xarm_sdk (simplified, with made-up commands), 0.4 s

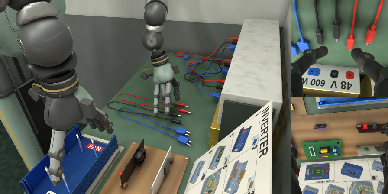R 474 -282 215, 0 0 -100, 0 100 0, 126, tips 0 -75 145, 23 74 147, 0 74 147, -23 74 147. L 532 139 65, 35 -9 -93, 6 100 -7, 34, tips 0 27 145, 23 -102 129, 0 -25 147, -23 -102 129. Base. Camera 759 -521 567, -38 73 -57, 91 42 -7
right.set_servo_cartesian([474.0, -281.8, 215.0, -180.0, -0.2, 180.0])
right.set_gripper_position(850)
right.move_thumb(0.0, -75.3, 145.1)
right.move_index(23.0, 73.7, 146.7)
right.move_middle(0.0, 73.7, 146.7)
right.move_ring(-23.0, 73.7, 146.7)
left.set_servo_cartesian([532.2, 138.5, 64.6, -175.7, 20.6, 178.2])
left.set_gripper_position(231)
left.move_thumb(0.0, 27.0, 145.0)
left.move_index(23.0, -102.2, 129.4)
left.move_middle(0.0, -25.0, 146.6)
left.move_ring(-23.0, -102.2, 129.4)
base.move(0.0, 0.0, 0.0)

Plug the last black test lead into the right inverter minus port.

right.set_servo_cartesian([474.2, -282.0, 214.9, -180.0, -0.1, 180.0])
left.set_servo_cartesian([520.1, 123.9, 62.2, -176.1, 19.8, 177.6])
left.set_gripper_position(229)
left.move_thumb(0.0, 26.6, 144.9)
left.move_index(23.0, -101.7, 129.7)
left.move_middle(0.0, -24.9, 146.6)
left.move_ring(-23.0, -102.1, 129.7)
base.move(0.1, 0.0, 0.0)
